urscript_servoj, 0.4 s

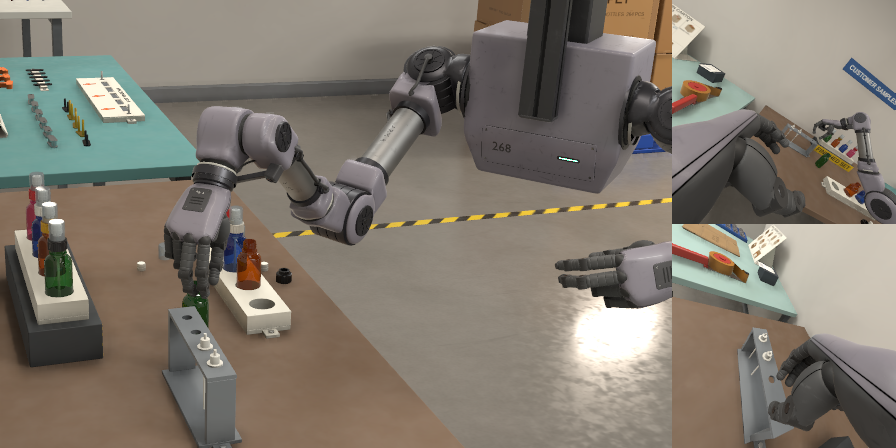R joints 53 5 80 12 -97 -7, 680 -286 165, -1 2 -100, 99 17 0, 30, tips 15 25 124, 22 69 125, 5 69 126, -11 40 66, -27 38 60. L joints 25 42 115 100 -71 45, 501 202 251, -26 -90 -34, -96 27 0, 62, tips 15 -8 124, 24 -86 126, 5 -85 125, -11 -40 66, -27 -37 59. Torso joints 388. Base. Camera 1852 512 787, -84 -42 -35, -47 88 5
servoj([0.9216, 0.0877, 1.4036, 0.2021, -1.6927, -0.1224]) # right
rq_move(177) # right
set_thumb([0.015, 0.025, 0.124]) # right
set_index([0.022, 0.069, 0.125]) # right
set_middle([0.005, 0.069, 0.126]) # right
set_ring([-0.011, 0.040, 0.066]) # right
set_little([-0.027, 0.038, 0.060]) # right
servoj([0.4406, 0.7322, 2.0130, 1.7504, -1.2414, 0.7798]) # left
rq_move(90) # left
set_thumb([0.015, -0.008, 0.124]) # left
set_index([0.024, -0.086, 0.126]) # left
set_middle([0.005, -0.085, 0.125]) # left
set_ring([-0.011, -0.040, 0.066]) # left
set_little([-0.027, -0.037, 0.059]) # left
set_torso([0.388])
set_base([0.000, 0.000, 0.0000])

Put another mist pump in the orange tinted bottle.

servoj([1.0798, -0.0504, 0.9920, -0.0370, -1.4312, 0.0126]) # right
rq_move(176) # right
set_index([0.023, 0.069, 0.126]) # right
set_ring([-0.011, 0.040, 0.067]) # right
servoj([0.4402, 0.7318, 2.0140, 1.7495, -1.2413, 0.7805]) # left
set_index([0.024, -0.085, 0.126]) # left
set_middle([0.005, -0.086, 0.125]) # left
set_little([-0.027, -0.038, 0.059]) # left
